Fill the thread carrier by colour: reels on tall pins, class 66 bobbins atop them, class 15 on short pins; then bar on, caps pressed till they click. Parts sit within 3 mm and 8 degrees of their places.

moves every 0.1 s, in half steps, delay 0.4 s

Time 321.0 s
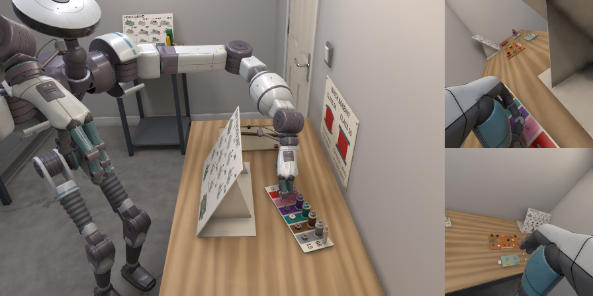C532 R424596396500600500577500436119t521486652i530630654m506630655e315608382 L543701489500600495502505600003t524459633i527426635m509445583e509619622

hold
hold
L501502502
L501506502
L501508502
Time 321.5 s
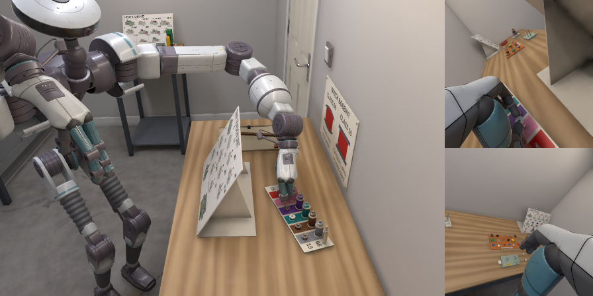C532 R424596396500600500577500436119t521486652i530630654m506630655e315608382 L543703489501600494502506600003t524459633i527426635m509445583e509620621

L500508500
L500510500
L500512500
L500512500
L500510500
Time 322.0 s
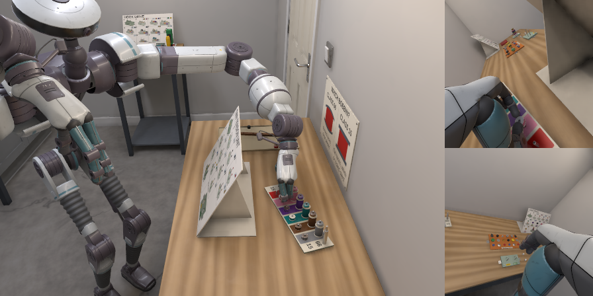C532 R424596396500600500577500436119t521486652i530630654m506630655e315608382 L543704490501600494502506600003t524459633i527426635m509445583e509621621

L500510500e502498493
L500510500
hold
hold
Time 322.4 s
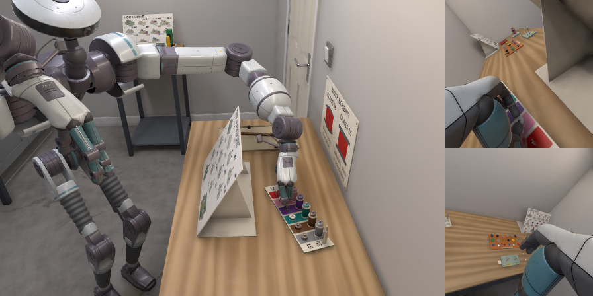C532 R424596396500600500577500436119t521486652i530630654m506630655e315608382 L543706490501600494502506600003t524459633i527426635m509445583e509622621

hold
Lt500498500i500501500
Lt500499500
Lt500501500i500499500
